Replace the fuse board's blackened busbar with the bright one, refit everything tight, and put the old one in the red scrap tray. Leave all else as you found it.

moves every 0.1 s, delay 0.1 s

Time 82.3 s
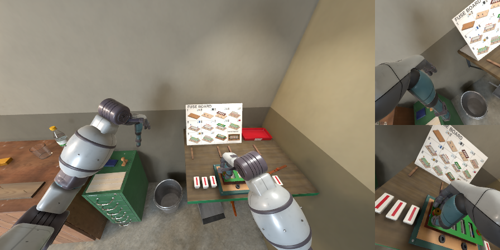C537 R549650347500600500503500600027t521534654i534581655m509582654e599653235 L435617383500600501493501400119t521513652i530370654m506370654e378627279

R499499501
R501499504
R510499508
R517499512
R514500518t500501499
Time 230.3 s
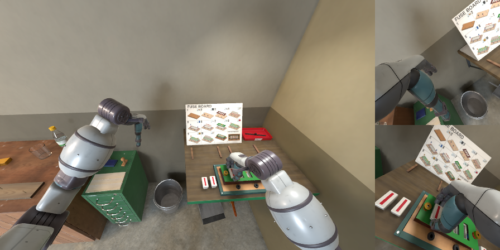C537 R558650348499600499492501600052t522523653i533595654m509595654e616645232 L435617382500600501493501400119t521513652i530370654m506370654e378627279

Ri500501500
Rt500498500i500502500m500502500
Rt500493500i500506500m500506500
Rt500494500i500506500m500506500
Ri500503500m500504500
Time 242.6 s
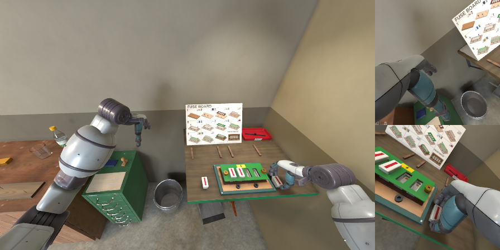C537 R619658342500600500493500600052t521521653i533593655m509594654e634631206 L435617383500600501493501400119t521513652i530370654m506370654e378627279

Rt501520497i499492499m500493498
Rt503534492i499487497m500487496
Rt503536491i499484496m500485495
R500498500t503537491i499481496m499482495
R500489500
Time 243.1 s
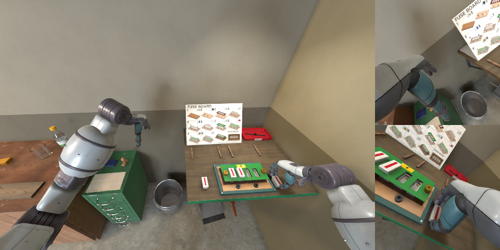C537 R619658342500600500493500600048t521523653i534592654m509593654e635630206 L435617383500600501493501400119t521513652i530370654m506370654e378627279

R499477500t504536490
R495465501
R488460503
R476463505
R465471507
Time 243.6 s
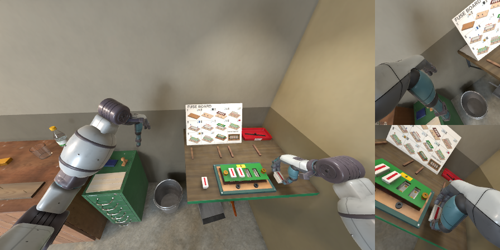C537 R616643342500600500493500600048t521523653i534592654m509592654e639627212 L435617383500600501493501400119t521513652i530370654m506370654e378627279

R457481509e495507529
R454489511499500501500e490511531
R453497511e486513529
R454502511e484513526
R460511508e483515519
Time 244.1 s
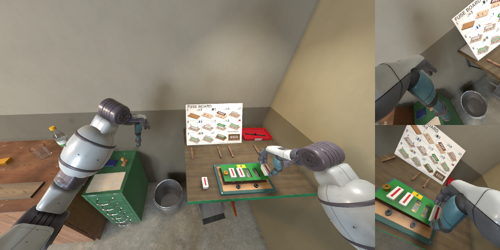C537 R593636347500600499493501600048t522523653i534592654m509592654e633632227 L435617383500600501493501400119t521513652i530370654m506370654e378627279

R468516506e483514512
R479517504500499501500
R489514503
R497511501
R499504500500500500500
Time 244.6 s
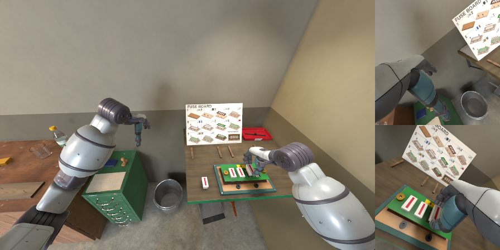C537 R581644350499600499493501600048t522523653i534592654m509592654e628636229 L435617383500600501493501400119t521513652i530370654m506370654e378627279

hold
hold
R501501500
R502502501500499500500
R501507501
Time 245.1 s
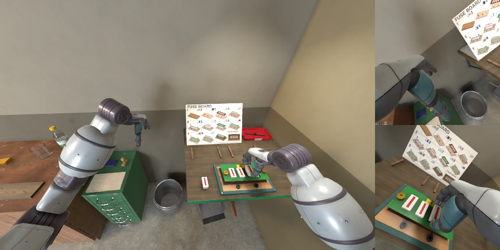C537 R581644350499600499492501600048t522523653i534592654m509592654e628636229 L435617383500600501493501400119t521513652i530370654m506370654e378627279

R500512501
R500514500
R500511500
R500507500
hold
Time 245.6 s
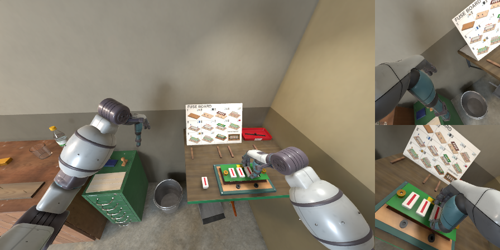C537 R581649350499600499492501600048t522523653i534592654m509592654e627637228 L435617383500600501493501400119t521513652i530370654m506370654e378627279

hold
hold
R500508500
R500511500
R500514500
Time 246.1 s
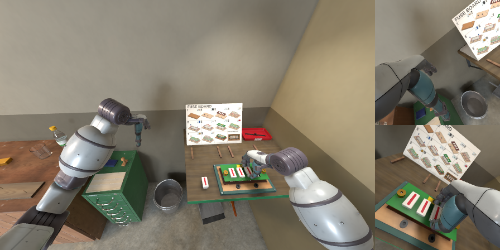C537 R581649351499600499492501600048t521523653i534592654m509592654e627637227 L435617383500600501493501400119t521513652i530370654m506370654e379628280

R500515500
R500512500
R500512500
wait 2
R500506500
R500501500t502528494i498486498m500487497
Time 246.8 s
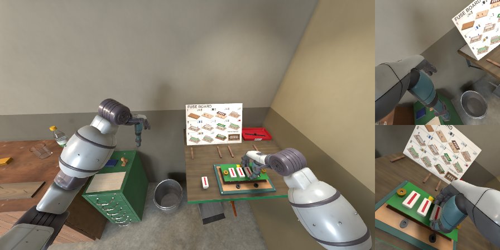C537 R581650351499600499492501600048t521523653i534592654m509592654e627638227 L435617383500600501493501400119t521513652i530370654m506370654e379628279

R500500500t501509499i499495499m500495499
Rt500499500i501500500m500500499
Ri500501500m500501500
Rt500499500i500501500
Ri500501500m500501500
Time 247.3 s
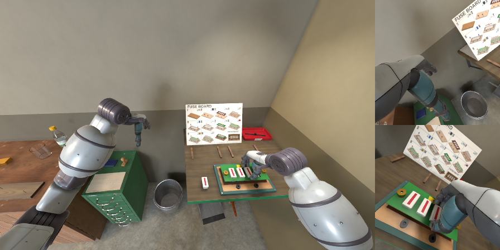C537 R581650350499600499492501600053t521521653i534594655m509594654e627637227 L435617383500600501493501400119t521513652i530370654m506370654e378627279

Rt500498500i500503500m500502500
Rt500494500i500507500m500507500
Rt500494500i500506500
Rt500497500i500503500m500504500
R500498500
R500488500
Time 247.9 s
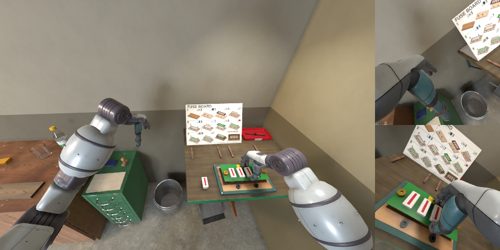C537 R581650350499600499492501600064t521515653i534600655m509600654e627637227 L435617383500600501493501400119t521513652i530370654m506370654e378627279

R498478499
R482478497
R464486494
R452494492
R449498491
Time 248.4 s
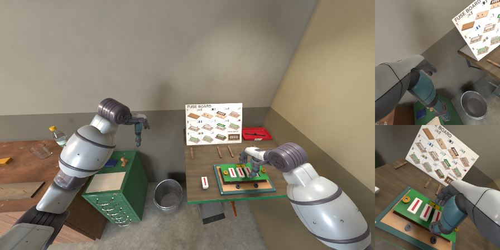C537 R571641348499600499492501600064t521515653i534600655m509600654e623639234 L435617383500600501493501400119t521513652i530370654m506370654e378627279

R448502491500500500500
R449504492
R450505492500500500500
R450506492
R450509491501500500500
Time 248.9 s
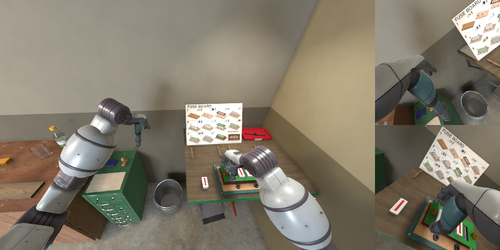C537 R545642344500600499492501600064t521515653i534600655m509600654e608647241 L435617383500600501493501400119t521513652i530370654m506370654e378627279

R451512492
R457515493
R465518494
R478520496
R490518498
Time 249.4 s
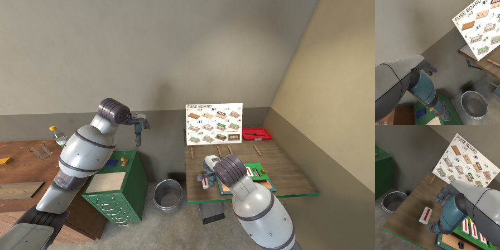C537 R523650340500600500492500600064t521515653i534600655m509600654e595654242 L435617383500600501493501400119t521513652i530370654m506370654e378627279

R498511499500500500500
hold
hold
hold
R498506500
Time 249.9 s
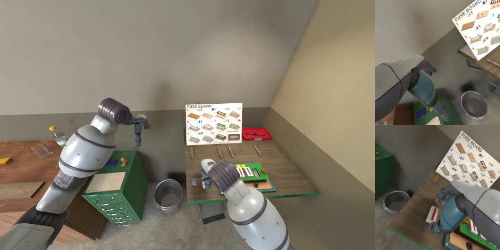C537 R522653340500600500493500600064t521515653i534600655m509600654e595654240 L435617383500600501493501400119t521513652i530370654m506370654e378627279

R497510499
R498512499
R499509499
R500506499
R500502500
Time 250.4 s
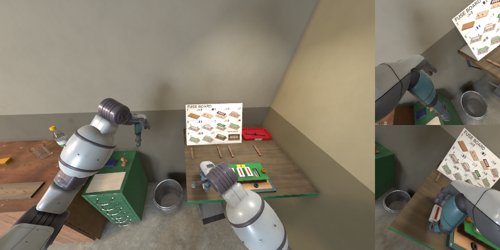C537 R521658339500600500493500600064t521515653i534600655m509600654e595655238 L435617383500600501493501400119t521513652i530370654m506370654e378627279

hold
Rt500503500i500498500m500498500
Rt500506500i500495500m500495500
Rt500506500i500495500
Rt500505500i500495500m500495500
Rt500504500i500495500m500495500
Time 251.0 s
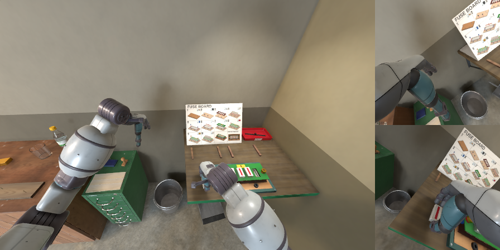C537 R521658339500600500493500600054t521521653i534595655m509596654e595655238 L435617383500600501493501400119t521513652i530370654m506370654e378627279

Rt500499500i500499500m500495500
Rt501505499i499497499m500498499
Rt502520497i499491499m500493498
Rt503534492i498484497m499487496
Rt503536491i499482497m499485496
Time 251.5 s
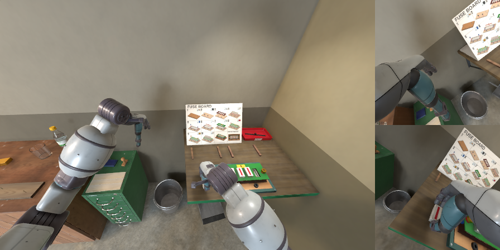C537 R521658339500600500493500600050t522523653i534593655m509593654e595655238 L435617383500600501493501400119t521513652i530370654m506370654e378627279

R500498500t503536490i498480496m499482495
R501487500
R503474501
R514464502
R527462504
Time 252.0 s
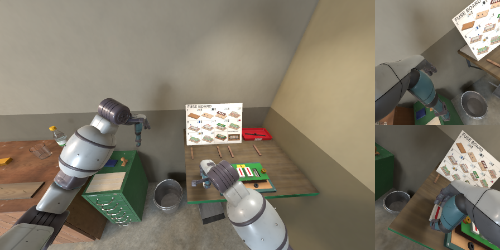C537 R522651340500600500493500600048t522524653i533593655m509593654e595654242 L435617383500600501493501400119t521513652i530370654m506370654e378627279

R540468506
R547476507
R551483507499500500500
R551487507
R552491507
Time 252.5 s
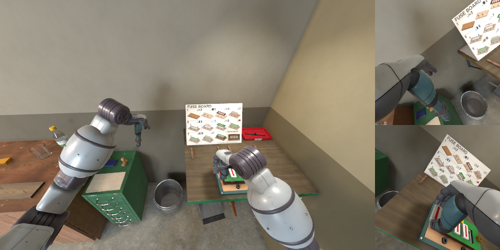C537 R544637343500600500492500600048t521524653i533593655m509593654e609646243 L435617383500600501493501400119t521513652i530370654m506370654e378627279

R553494508
R553497508
R553499508
R553502508500501500500
R552505508
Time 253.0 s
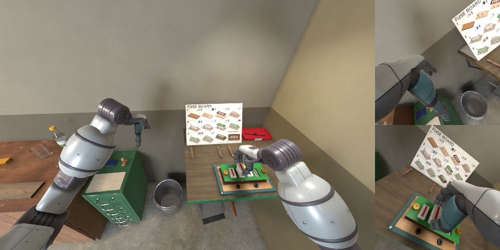C537 R572635347500600499492501600048t521524653i533593655m509593654e624638234 L435617383500600501493501400119t521513652i530370654m506370654e378627279

R547511507
R540514506500500500500t502536490
R526517504
R513517502
R504511501
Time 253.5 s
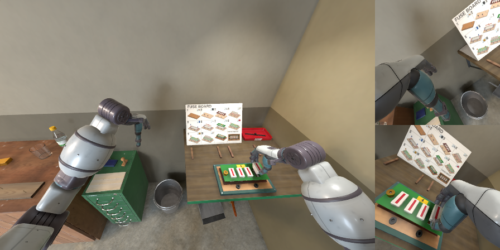C537 R591642350499600499493501600048t521524653i533592655m509593654e630635226 L435617383500600501493501400119t521513652i530370654m506370654e378627279

hold
hold
hold
R500501500500501500500
R500503500
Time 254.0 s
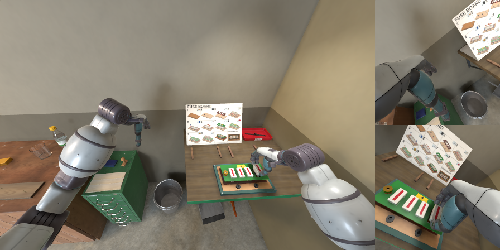C537 R592644351499600499493501600048t521524653i533592655m509593654e630635226 L435617383500600501493501400119t521513652i530370654m506370654e378627279

R500508500499501500500
R500512500
R500513500
R500512500
hold
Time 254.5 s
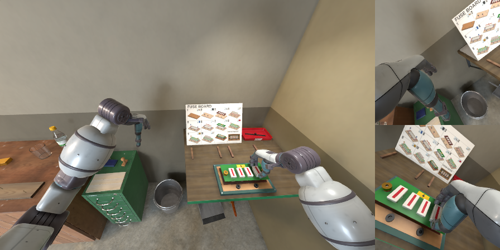C537 R592649351499600498494502600048t521524653i533592655m509593654e629636225 L435617383500600501493501400119t521513652i530370654m506370654e378627279

R499505499
hold
hold
R500507499
R499510499500501501500
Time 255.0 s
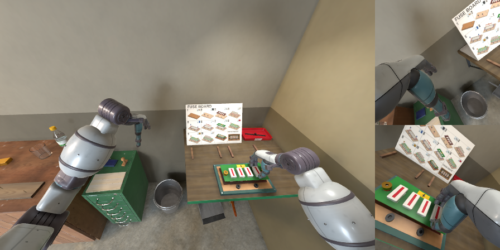C537 R592649351499600499494501600048t520524653i533592655m509593654e628637224 L435617383500600501493501400119t521513652i530370654m506370654e378628279

R499512499
R500514499
R500513499
hold
hold
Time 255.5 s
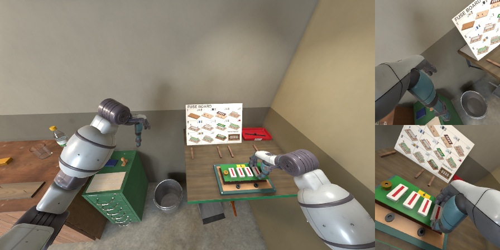C537 R592651351499600500495500600048t520524653i533592655m509593654e628637223 L435617383500600501493501400119t521513652i530370654m506370654e379628279

R499504499
R499499499t504528494i499486497m500487497
R499498500t501509499i500495499m500495499
Rt500499500i500501500m500499500
R499499499m500501500
Ri500501500
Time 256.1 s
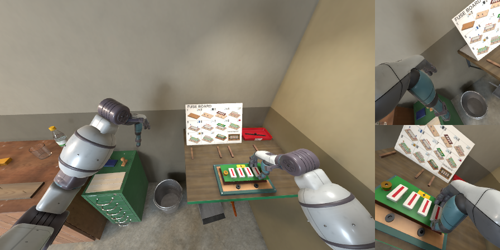C537 R592650350499600499495501600052t520521653i533593655m509594654e628637223 L435617382500600501493501400119t521513652i530370654m506370654e378627279

Rt500500499m500501500
Rt500498500i500502500m500502500
Rt501493500i500506500m500507500
Ri500507500m500507500
Rt501497500i500504500m500504500
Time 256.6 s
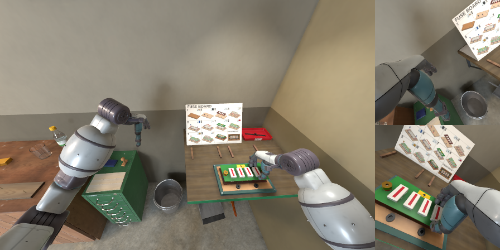C537 R592650350499600499495501600063t520516653i533599655m509601654e628637223 L435617383500600501493501400119t521513652i530370654m506370654e378627279

R500498500t501500500i501500500m500499500
R501488500i500499500
R501475499i500499500
R504461497503499500500e508493508
R508455495506499500500e510491502
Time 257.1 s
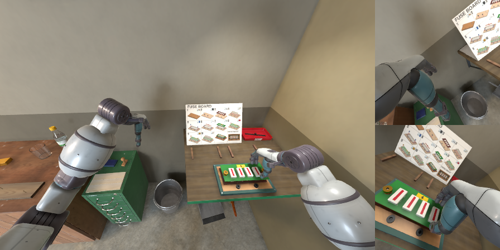C537 R592640350499600501495499600063t521516653i534600655m509600654e630635226 L435617382500600501493501400119t521513652i530370654m506370654e378627279

R514459489509499500500e510492487
R520468486511499500500e507494472
R520485485511499500500
R518496488511499500500
R510503493
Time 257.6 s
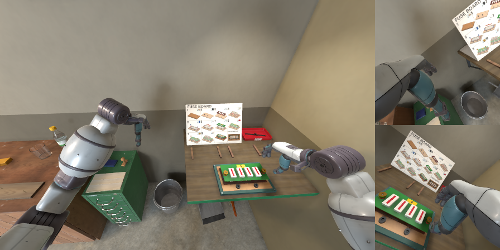C537 R601627345498598519493481598063t521516653i534600655m509600654e632633213 L435617383500600501493501400119t521513652i530370654m506370654e378627279

R504503498502500500500
hold
hold
hold
hold
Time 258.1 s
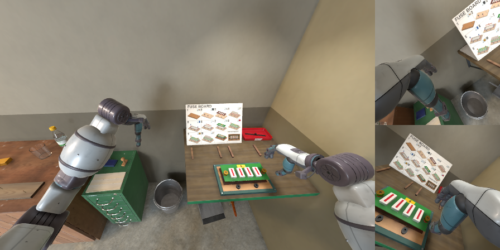C537 R602627344498598521493479598063t521516653i534600655m509600654e632634210 L435617383500600501493501400119t521513652i530370654m506370654e378627279

hold
R500500500
hold
hold
hold
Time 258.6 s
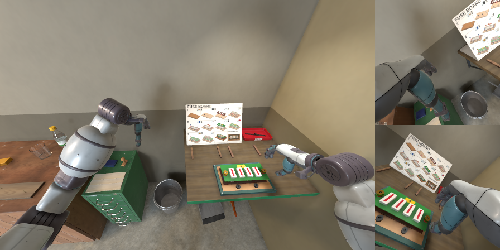C537 R602627344499598521493479598063t521516653i534600655m509600654e632634210 L435617383500600501493501400119t521513652i530370654m506370654e378627279

hold
hold
hold
hold
hold
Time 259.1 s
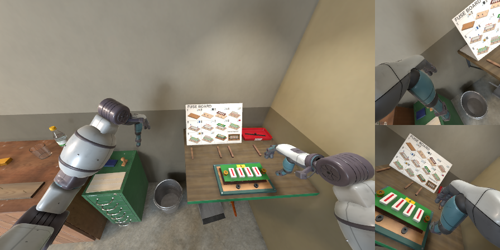C537 R602627344499598521493479598063t521516653i534600655m509600654e632634210 L435617383500600501493501400119t521513652i530370654m506370654e378627279

done
